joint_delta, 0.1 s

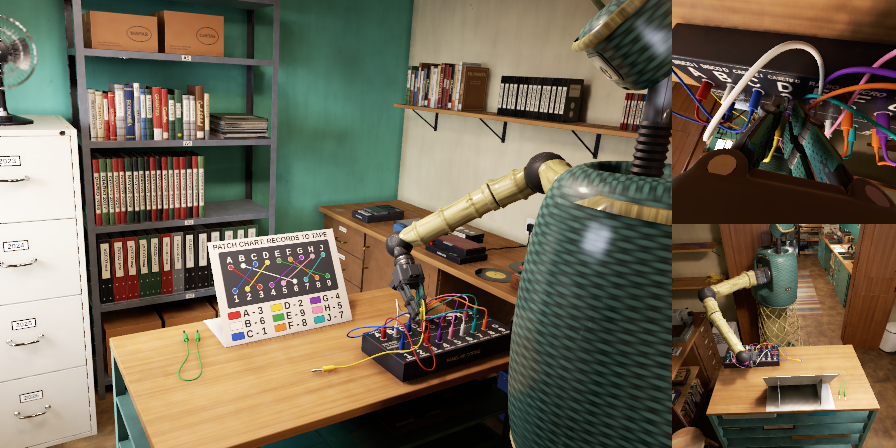R joints 107 64 38 87 -38 -88 -137, 575 -489 922, -58 51 -64, -66 -75 -1, 12. Torso joints 748. Camera 12 919 1575, 50 -82 -26, -84 -53 5

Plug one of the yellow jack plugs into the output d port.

R498499500499500502498488
